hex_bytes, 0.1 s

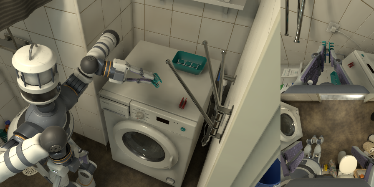R -235 795 366, 0 100 0, -42 0 -91, 120. L 23 677 716, 96 29 -2, -28 91 -29, 14. Camera 1071, -1 73 68, 100 1 0

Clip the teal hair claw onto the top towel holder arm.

8008008008008008000008E17687C288288D882EE2
